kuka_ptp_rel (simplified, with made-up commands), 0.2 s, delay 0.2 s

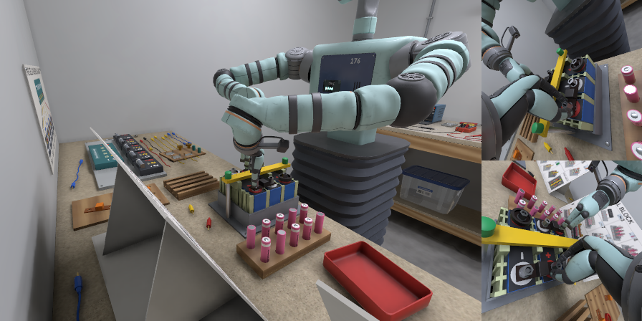R joints 65 49 -76 117 63 -64 65, 417 -53 123, -1 -1 -100, 72 69 -2, 7, tips 13 26 104, 13 53 105, 5 36 61. L joints 71 28 -65 60 144 -105 -62, 471 54 125, 0 0 -100, 73 68 0, 5, tips 12 -27 105, 13 -54 106, 5 -36 60. Torso joints 352. Base. Camera 822 482 378, -54 -77 -34, -82 57 2

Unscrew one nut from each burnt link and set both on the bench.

R: PTP_REL {A1 0.02, A2 -0.07, A3 0.08, A4 -0.05, A5 0.23, A6 -0.41, A7 0.60}
R: GRIP(0.0)
R: SET_thumb({thumb_x 0.9, thumb_y 2.0, thumb_z -0.8})
R: SET_index({index_x 1.1, index_y -2.4, index_z -1.0})
R: SET_middle({middle_x 0.1, middle_y -0.1, middle_z -1.2})
L: PTP_REL {A1 0.04, A2 -0.10, A3 0.05, A4 -0.26, A5 0.12, A6 -0.22, A7 -0.17}
L: GRIP(0.0)
L: SET_thumb({thumb_x 0.3, thumb_y -11.4, thumb_z -4.2})
L: SET_index({index_x 1.2, index_y 11.1, index_z -4.3})
L: SET_middle({middle_x 0.1, middle_y 0.1, middle_z -3.2})
